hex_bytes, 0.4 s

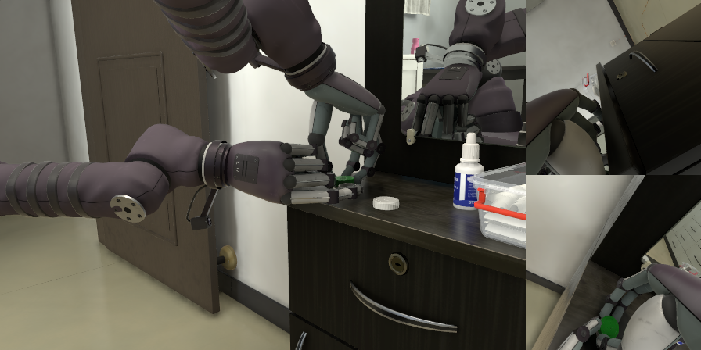R 102 149 649, 1 100 4, 89 -2 46, 19, tips 15 26 139, 25 58 140, 6 62 140, -9 37 58, -23 36 51. L 97 156 637, 92 12 37, -37 1 93, 27, tips 14 -18 138, 15 -81 139, 7 -38 66, -9 -36 57, -23 -36 52. Camera 789, -1 21 98, 100 4 0

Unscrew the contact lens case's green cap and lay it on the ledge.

8058028047F78097ACFFF8098277D97FE7F17FE7F87E67E68008008008008008008028078007FF800800FFF8008008008037F6814800800800800800800800800800
